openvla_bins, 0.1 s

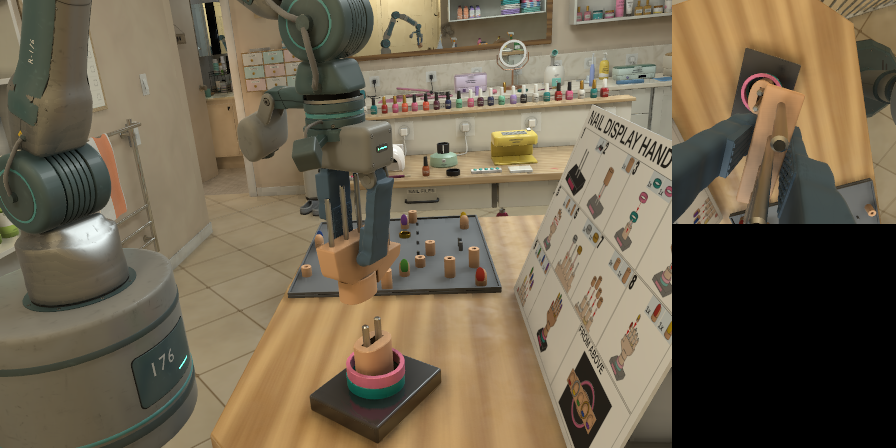R 12 31 627, 9 94 34, -75 -16 64, 26. Camera 1291, -10 -94 -33

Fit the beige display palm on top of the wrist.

131 132 123 127 129 128 0
